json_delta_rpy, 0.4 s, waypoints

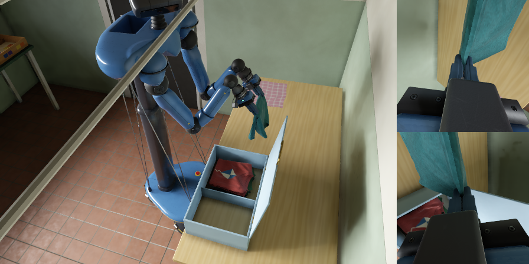R 519 14 355, 62 -1 -78, 78 -1 62, 6. L 522 169 354, 62 -1 -78, -78 1 -62, 6. Base. Camera 691 -1263 1469, -27 66 -70, 95 31 -7

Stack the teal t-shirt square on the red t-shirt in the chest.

{"right": {"position": {"x": -0.1, "y": -11.3, "z": 7.1}, "rotation": {"roll": 0.0, "pitch": -2.0, "yaw": 0.0}, "grip": 0.04}, "left": {"position": {"x": -0.1, "y": -11.3, "z": 7.0}, "rotation": {"roll": 0.0, "pitch": -2.0, "yaw": 0.0}, "grip": 0.05}, "base": {"forward": -0.1, "left": 0.1, "turn_left": 0.0}}
